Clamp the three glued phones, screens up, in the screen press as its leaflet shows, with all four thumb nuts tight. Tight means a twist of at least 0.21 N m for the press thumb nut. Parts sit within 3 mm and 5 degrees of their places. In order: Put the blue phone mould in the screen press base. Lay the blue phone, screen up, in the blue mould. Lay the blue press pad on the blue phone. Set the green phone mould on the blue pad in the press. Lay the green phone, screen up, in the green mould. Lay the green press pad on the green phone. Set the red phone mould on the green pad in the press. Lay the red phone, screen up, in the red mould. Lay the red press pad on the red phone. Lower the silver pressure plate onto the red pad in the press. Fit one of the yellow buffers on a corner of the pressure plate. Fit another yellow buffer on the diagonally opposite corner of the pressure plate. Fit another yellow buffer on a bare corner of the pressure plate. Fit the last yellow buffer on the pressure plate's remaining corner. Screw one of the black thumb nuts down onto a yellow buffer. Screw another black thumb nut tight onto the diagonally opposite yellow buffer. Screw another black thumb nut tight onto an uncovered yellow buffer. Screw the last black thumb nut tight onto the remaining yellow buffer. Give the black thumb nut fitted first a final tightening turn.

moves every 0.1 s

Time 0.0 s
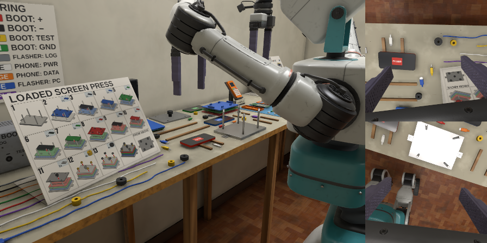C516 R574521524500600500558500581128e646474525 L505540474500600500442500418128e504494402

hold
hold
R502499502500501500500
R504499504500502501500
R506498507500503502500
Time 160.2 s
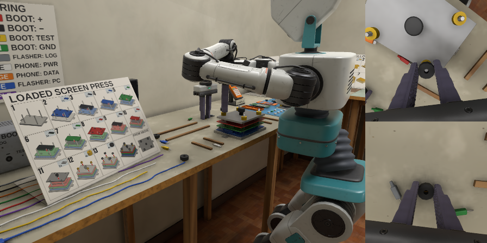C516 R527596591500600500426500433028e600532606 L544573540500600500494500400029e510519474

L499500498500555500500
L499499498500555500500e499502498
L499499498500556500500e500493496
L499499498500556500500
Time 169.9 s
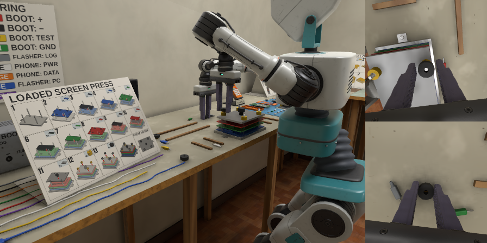C516 R527596591500600500426500433028e600532606 L543574539499600500430499571029e520491470

L501500500500536500500
L501500499500555500500
L501500499500559500500
L501500499499560500500
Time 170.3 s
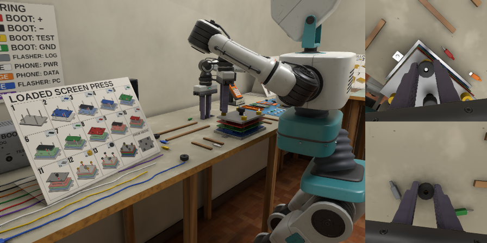C516 R527596591500600500426500433028e600532606 L543574540499600501503499600028e516496470

L501500499499560500500e494513502
L501500500500559499500
L501500500500560500500
L501500500500560500500
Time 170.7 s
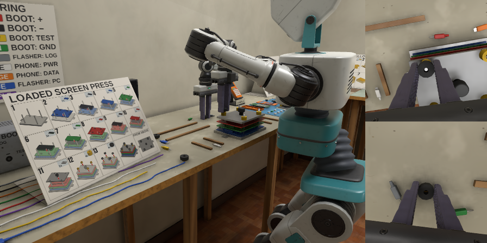C516 R527596591500600500426500433028e600532606 L543574540500600501580500560028e514502470

L501500500499559500500
L501501499499559500500e497511503
L501501499500560500500
L501501499500560500500
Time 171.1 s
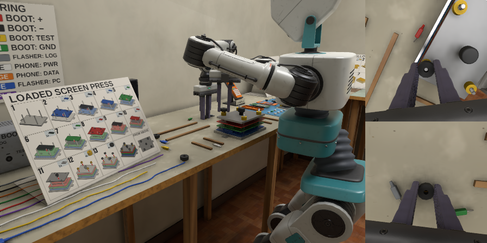C516 R527596591500600500426500433028e600532606 L543574540500600500597500475028e512508471

L500501499500559500500
L500501500500559500500
L500501500499559500500e498508502
L500501500499559500500
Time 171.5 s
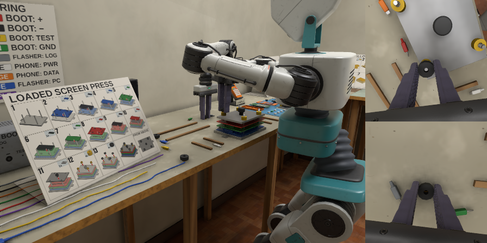C516 R527596591500600500426500433028e600532606 L543574540500600500541500409028e511512472

L500501500500559500500
L500501500500559500500
L500501500500559500500
L500501500500559500500
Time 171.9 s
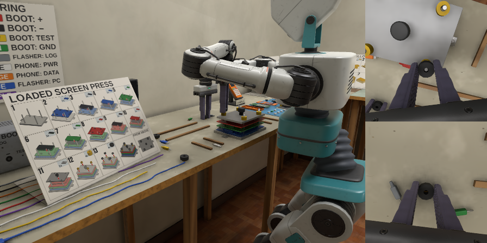C516 R527596591500600500426500433028e600532606 L543574540500600500454500411028e510517473

L500501500500559500500e500506503
L500501501500559500500
L500501501500559500514
L500501501500558500510
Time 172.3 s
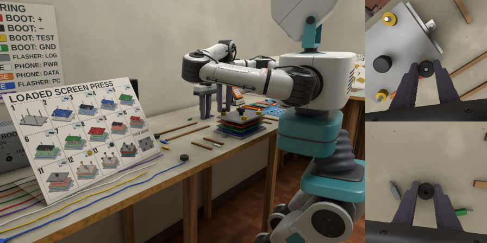C516 R527596591500600500426500433028e600532606 L543574539500600500402500481028e509520474

L499501501500550500500
L499500501500509500500
L500500500500465501500e501492499
L500500500500445501500
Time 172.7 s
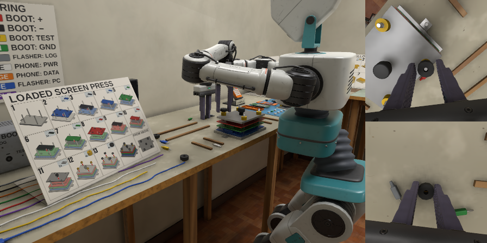C516 R527596591500600500426500433028e600532606 L543574540499600500403499474038e509520474

L500500500500441500500
L500500500500441499500
L500500500501441500500
L500500500501441500500e501490497
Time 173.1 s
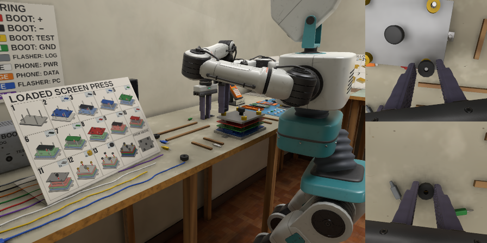C516 R527596591500600500426500433028e600532606 L543574540499600500460500408038e510517473

L500500500500441500500
L500500500500441499500
L500500500500441499500
L500500499500441500500
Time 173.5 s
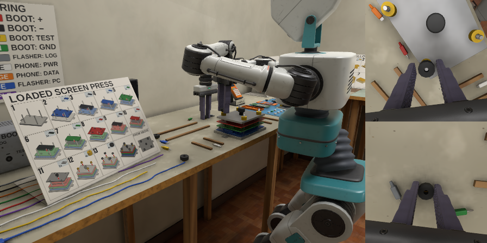C516 R527596591500600500426500433028e600532606 L543574540500600500537500407038e510514472

L501500500500442500500e503488498
L501500500500442500500
L500500500500441500500
L499500500500441500500
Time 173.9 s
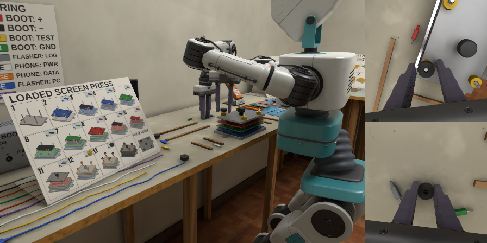C516 R527596591500600500426500433028e600532606 L543574540500600500598500481038e512509472

L500499500501441500500
L500499499500441500500e504486497
L500500499500441500500
L500500500500441500500
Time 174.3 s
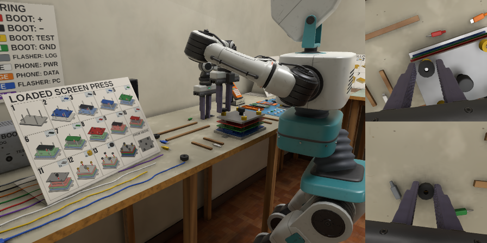C516 R527596591500600500426500433028e600532606 L543574539500600500576500565038e513504470

L500500500500442500500
L500500500500442500500
L500500500500441500500e508484498
L501500500500441500500
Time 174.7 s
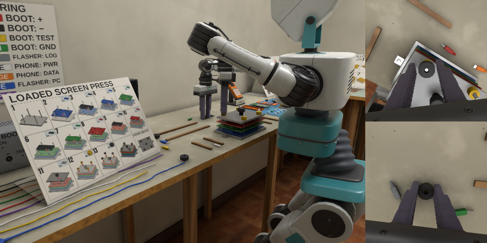C516 R527596591500600500426500433028e600532606 L543574539500600500508500600038e516498470

L501500500500441500485
L500500500500441500500
L500500500500446500500
L500500500500466500500
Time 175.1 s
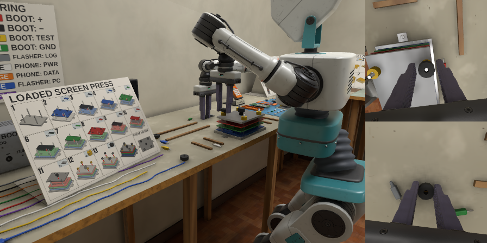C516 R527596591500600500426500433028e600532606 L543574539500600500425499566031e519492470

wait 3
L500500500500500500494
hold
hold
L500500500500525500500
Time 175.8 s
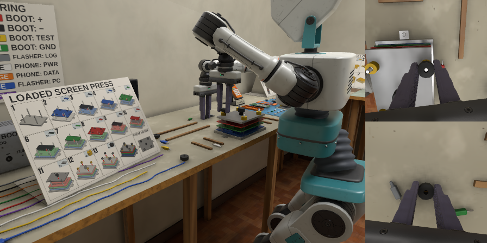C516 R527596591500600500426500433028e600532606 L543574539500600501422499562028e520491470

L500500499500550500500
L500500499500558500500
L500500499500558500500
L500500500500559500500e493512501
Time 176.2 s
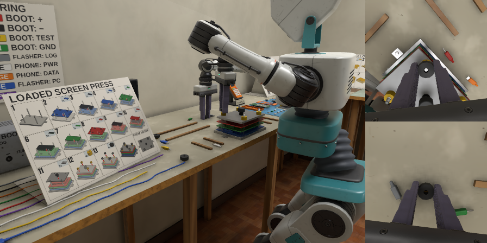C516 R527596591500600500426500433028e600532606 L543574540500600501481499598028e516497470

L500499500499559500500
L500500500499559500500
L500500501500559500500
L500500501500559500500
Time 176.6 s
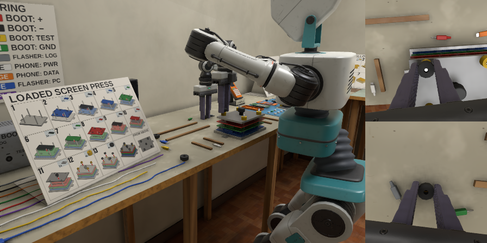C516 R527596591500600500426500433028e600532606 L543574540500600500573500568028e513503471

L499500501500559500500
L500500500500559500500
L500500500500559500500e497509500
L500500500500559500500
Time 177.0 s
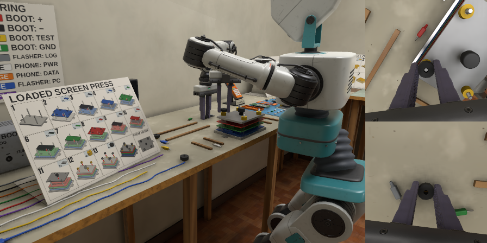C516 R527596591500600500426500433028e600532606 L543574540500600500599500485028e512508472

L500500499500559500500
L500500499500559500500
L500500500500559500500
L500500500500559500500e498507500
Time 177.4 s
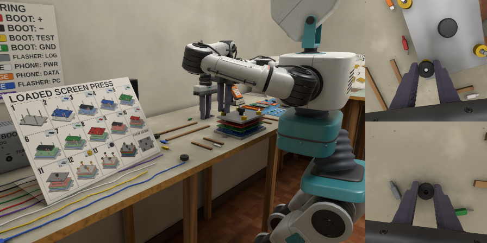C516 R527596591500600500426500433028e600532606 L543574540500600500550500414028e510513472

L500500500500558500500
L499500500500558500500
L499500500500559500500
L499500500500559500500
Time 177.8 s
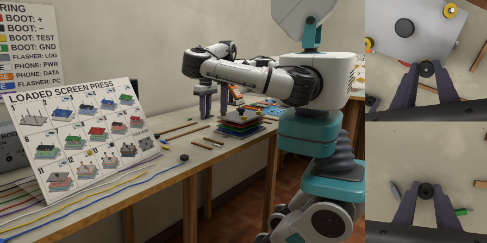C516 R527596591500600500426500433028e600532606 L543574540500600500464500407028e510517473

L499500500500559500500
L499500500500559500500e500504502
L499500500500559500514
L499500500500559500510
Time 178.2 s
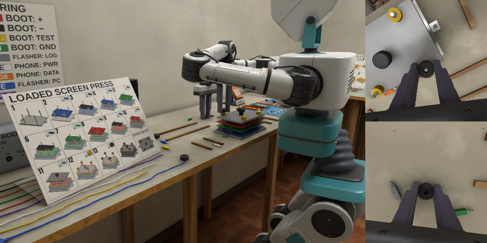C516 R527596591500600500426500433028e600532606 L543574540500600500405500470028e509520473

L499500500500555500500
L499500500500534500500
L500500500500512500500
hold
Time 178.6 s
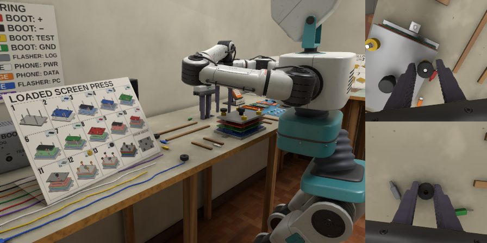C516 R527596591500600500426500433028e600532606 L543574539500600500403500522038e509522474

hold
hold
hold
R501490500 L501489500500499500509
R504478499500499500500 L498479499500496500500
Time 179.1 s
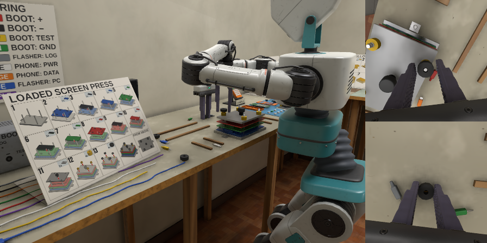C516 R527595591500600500426500433028e600531606 L543573539500600500402500522038e509521474

R512467491500495500500 L485478496500484500500e500484491
R520462481500490500500 L471484492500471500500e498478480
R532463469500485499500 L464494489500461500500e496484475
R542466460500482499500 L461502489500455500500e495495476
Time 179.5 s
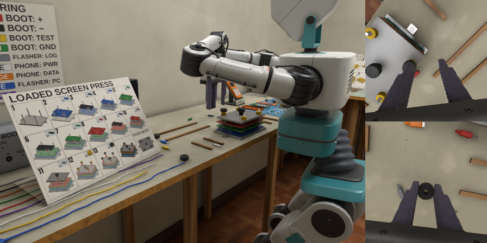C516 R533581585499600500434500425028e605524609 L534566537500600500400500491047e509514467

R545469459499480499500 L459507489500453500500e495501478
R545472460499479498500e515477505 L458508488500454500500
R547480459499479498500e513477503 L458509488500454500500
R549489458499478498500e510487503 L458510488500453501500
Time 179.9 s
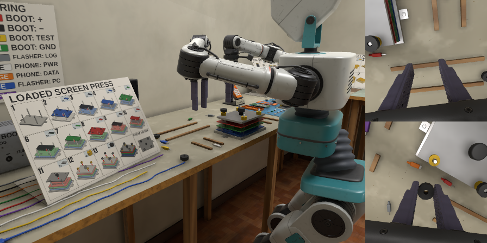C516 R555568565499600501463500407028e612516612 L514569531501600500437501422047e507515457

R549497457499477499500e504495501 L457510488499453501500
R547501457499478499500e498496497 L456510488500454500500
R541502463499481498500 L456511488500454500500
R532503471499484498500 L456511487500453501500
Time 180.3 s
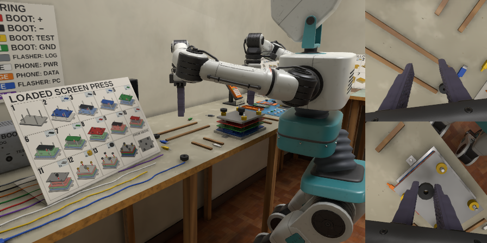C516 R575567548499600501494501400028e612513612 L495574526501600500504500400047e506517453

R521505481499490499500 L456510488500453501500
R512506488499494499500 L457510488500455501500
R506505494 L462514489500459501500
R503504497500499500500 L468517491500465501500
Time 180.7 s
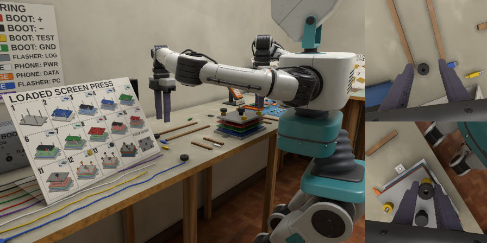C516 R582569542500600500505500400028e610514610 L476579521500600500567499425047e505520452

L479519494500477501500
L491519497500489500500
L497512499
L499504500
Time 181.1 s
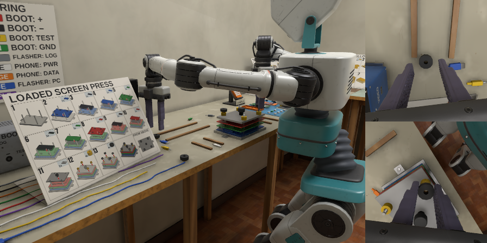C516 R582570542500600500506500400028e610514610 L470586519501600500582499442047e505523452

hold
L500499500500500501500
L500500500
hold
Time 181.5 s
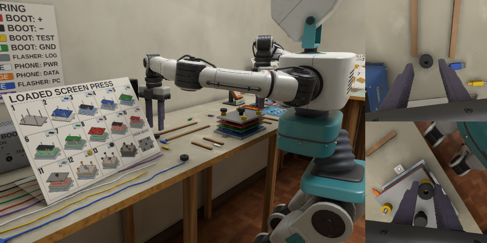C516 R582570542500600500506500400028e610514610 L470586519500600500582500442047e505523452

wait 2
R499501501
R499503501
R500504500
R501505500
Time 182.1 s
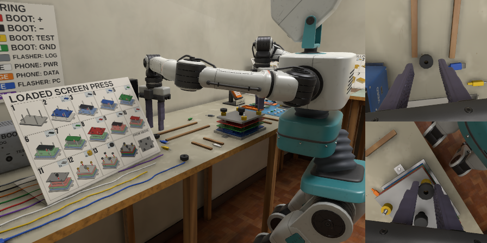C516 R582571542500600500506500400028e610514611 L470586519500600500582500442047e505523452

R501506500
R500506499
R500506499
hold
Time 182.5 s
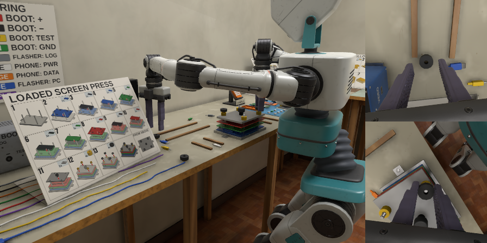C516 R582573542500600500505500400028e610516611 L470586519500600500582500442047e505523452

R500500500
hold
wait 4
R500500499500524500500
R499500498499549500500
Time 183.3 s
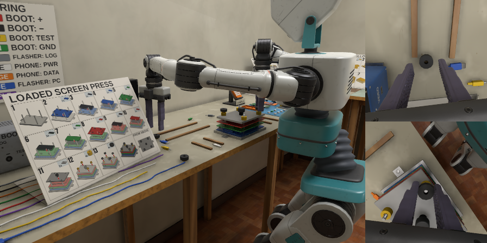C516 R582573542500600500491500400028e610515611 L470586519500600500582500442047e505523452

R499499498499558500500e506483498
R499499498500559500500
R499499498500559500500
R499499499500559500500e507483497
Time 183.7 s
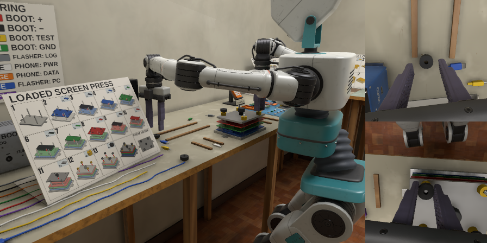C516 R582573541500600500417500444028e612508610 L470586519500600500582500442047e505523452

R499499499500559500500
R499499499500559500500
R499499500500559500500e507481495
R499500500500558500500
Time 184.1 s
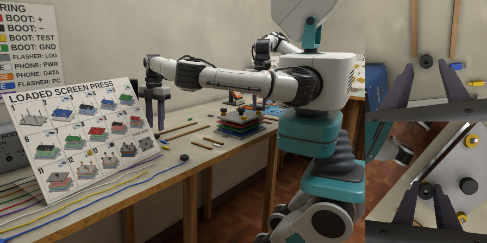C516 R582573541500600500405500530028e615501608 L470586519500600500582500442047e505523452

R499500500500558500500
R500500500500559500500e508481493
R500500500500559500500
R500500500500559500500e509480491
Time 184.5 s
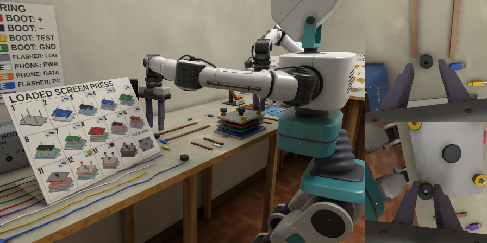C516 R581573542500600500464500593028e619493606 L470586519500600500582500442047e505523452

R500500500500559500500
R500500500500558500500
R501500499500558500500e509480487
R501500499500559500500
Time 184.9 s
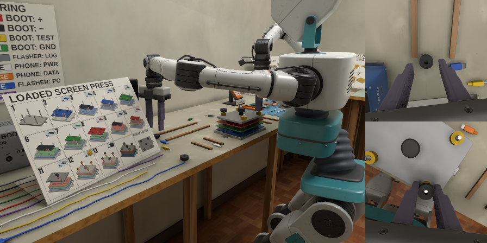C516 R581573542500600500550500587028e623484601 L470587519500600500582500442047e505523452

R501500499500559500500e509479484
R501500499499558500515
R501500499500558500511e510479481
R500500499500550500500
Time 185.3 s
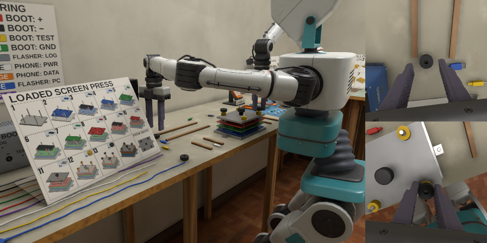C516 R582573542500600500599500516040e627475593 L470586519500600500582500442047e505523452

R499500499500509500500
R500500500500465500500e494512513
R500500500500445500500
R500500500500441500500e491521518
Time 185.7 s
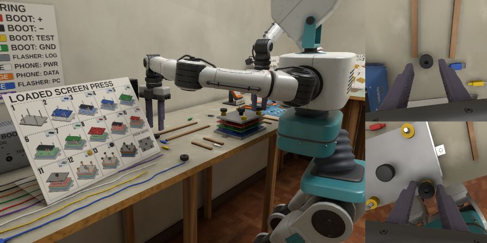C516 R582573542500600500590500543038e625478596 L470586519500600500582500442047e505523452

R500500500500441500500
R500500500500441500500e491520514
R500501501500441500500
R500501501500441500500e492519511
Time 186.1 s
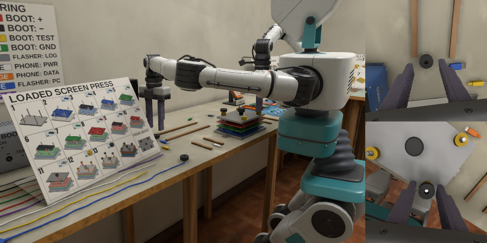C516 R581573542500600500522500597038e621488603 L470586519500600500582500442047e505523452

R500500500500441500500
R500500500501442500500
R500501500501442500500e491517506
R500501499500441500500
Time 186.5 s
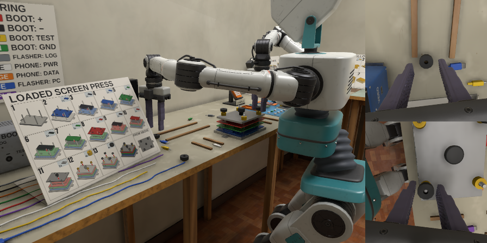C516 R581573542500600500438500579038e618496607 L470586519500600500582500442047e505523452

R500501499500441500500e492517505
R500501500500441500500
R500500500500441500500
R500500500500442500500e493515503
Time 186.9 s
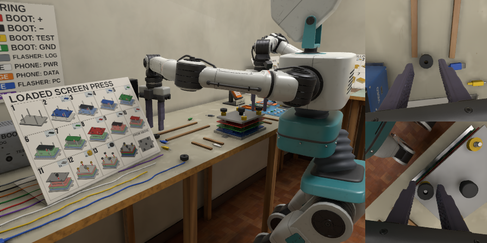C516 R582574542500600500400500500038e614504609 L470586519500600500582500442047e505523452

R501500500500442500500
R501500500500441500500
R500501500500441500500e494514501
R499501500500441501500
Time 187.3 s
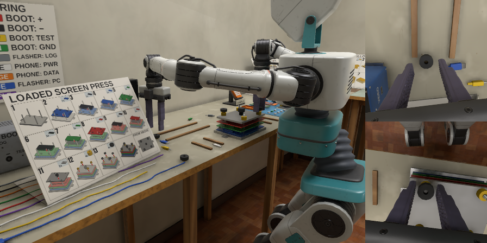C516 R582574542501600500429500430038e611511610 L470586519500600500582500442047e505523452

R500500500500441501500
R501500500500441500500e494514500
R500500500500441500500
R500500500500442500485
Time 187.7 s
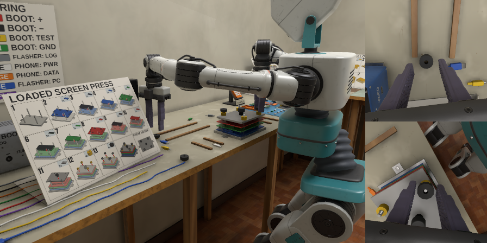C516 R582574542500600500522500402038e609518611 L470586519500600500582500442047e505523452

R500500500500442500500
R500500500500449500500e496510499
R501500499500490500500
R501500499500535500500
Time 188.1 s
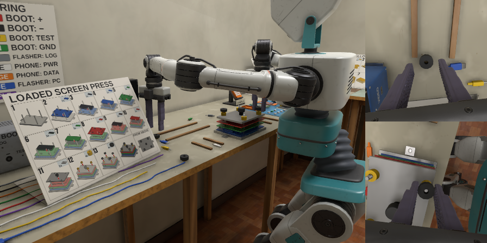C516 R582574542500600500572500430029e607522611 L470586519500600500582500442047e505523452

R501499499500556500494
R501499499500560500500e506483500
R501499499500560500500
R501499499500560500500
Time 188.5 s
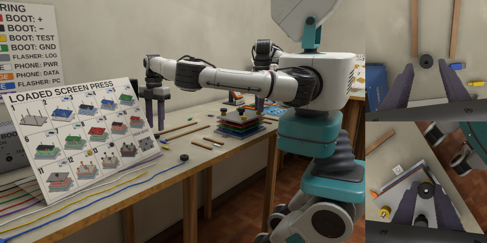C516 R582574542500600500494500400029e610516611 L470586519500600500582500442047e505523452

R501499499500560500500e507482500
R501499499500560500500
R501500499500560500500
R501500499499560500500e508482497
